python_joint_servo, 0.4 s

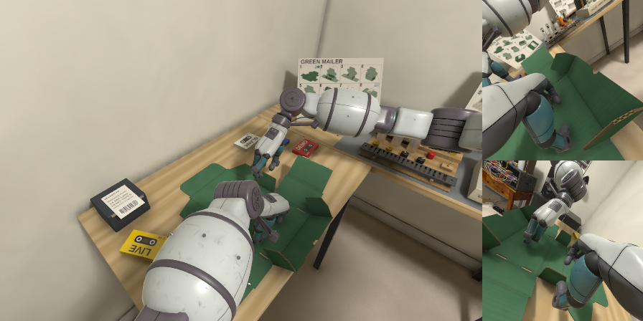R joints 65 41 -48 79 100 -74 -70, 732 -201 66, 1 16 -99, 1 99 16, 27, tips 24 25 133, 25 91 136, 8 54 93. L joints 80 32 -86 97 84 -48 -33, 603 -71 10, 1 -2 -100, 2 100 -2, 34, tips 21 -20 139, 23 -96 141, 8 -54 93. Torso joints 513. Base. Camera 398 292 615, 51 -57 -64, -74 -67 0
right.servo_j([1.141, 0.718, -0.835, 1.370, 1.747, -1.296, -1.220])
right.gripper.move(0.027)
right.move_thumb(0.024, 0.025, 0.133)
right.move_index(0.025, 0.091, 0.136)
right.move_middle(0.008, 0.054, 0.093)
left.servo_j([1.402, 0.557, -1.505, 1.699, 1.474, -0.843, -0.584])
left.gripper.move(0.034)
left.move_thumb(0.021, -0.020, 0.139)
left.move_index(0.023, -0.096, 0.141)
left.move_middle(0.008, -0.054, 0.093)
torso.move(0.513)
base.move(0.000, 0.000, 0.000)

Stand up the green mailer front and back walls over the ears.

right.servo_j([1.147, 0.684, -0.843, 1.312, 1.745, -1.316, -1.280])
right.gripper.move(0.019)
right.move_thumb(0.024, 0.030, 0.133)
right.move_index(0.025, 0.085, 0.135)
right.move_middle(0.008, 0.054, 0.092)
left.servo_j([1.394, 0.556, -1.509, 1.691, 1.474, -0.838, -0.590])
left.gripper.move(0.037)
left.move_thumb(0.025, -0.018, 0.140)
left.move_index(0.023, -0.096, 0.142)
